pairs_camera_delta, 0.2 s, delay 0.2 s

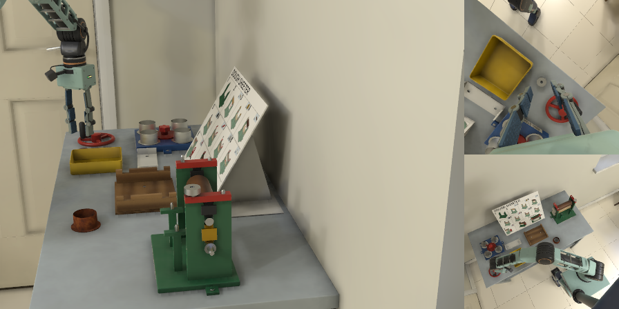R -438 -80 1955, 2 95 33, -89 -13 43, 48. Base. Camera 658, -1 -94 -33

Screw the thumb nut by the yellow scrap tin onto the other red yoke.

position x=-2 y=+15 z=+9 rotation rx=+0.6 ry=-1.0 rz=+0.0
